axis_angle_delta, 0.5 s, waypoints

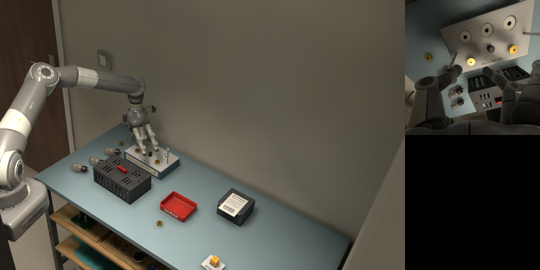R 718 -116 122, -4 -6 -100, -54 -84 7, 45, tips 0 -35 175, 30 124 157, 0 33 178, -30 125 157. Base. Camera -629 -861 1272, 77 25 -58, 37 -93 9

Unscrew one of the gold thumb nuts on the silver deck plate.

position: 0.1 -0.1 -4.4; rotation: 0.10 0.99 0.07 0.3; gripper: 3.4; thumb: 0.0 0.5 0.0; index: 0.0 -0.1 0.0; middle: 0.0 -0.6 0.0; ring: 0.0 0.0 0.0
base: 0.0 0.0 0.0
